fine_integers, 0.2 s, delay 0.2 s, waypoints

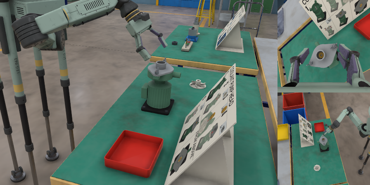R 746 122 267, 62 16 -77, -21 -91 -35, 87. Base. Camera 1318 -735 585, -54 71 -44, 79 62 3
74554,12195,26687,-26817,4572,-8998,8714,0,0,0

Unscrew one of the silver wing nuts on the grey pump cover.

76702,10545,25446,-25605,11818,-5318,4261,-19,37,-1
